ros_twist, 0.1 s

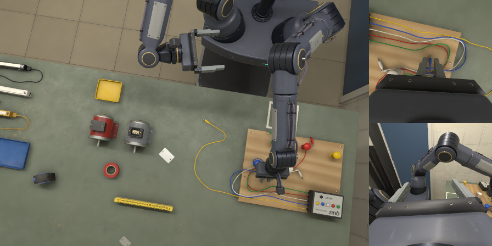R 290 -159 1151, -30 95 -7, 95 30 5, 110. L 657 127 884, 34 5 -94, 15 -99 0, 18. Base. Camera 674 -182 2056, -14 -4 -99, -21 98 -1

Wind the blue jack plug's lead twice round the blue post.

right_twist: {linear: {x: 0.000, y: 0.000, z: 0.000}, angular: {x: 0.00, y: 0.00, z: 0.00}}
right_gripper: {position: 0.110}
left_twist: {linear: {x: 0.003, y: -0.004, z: -0.088}, angular: {x: 0.00, y: 0.00, z: 0.00}}
left_gripper: {position: 0.018}
cmd_vel: {linear: {x: 0.000, y: 0.000}, angular: {z: 0.00}}
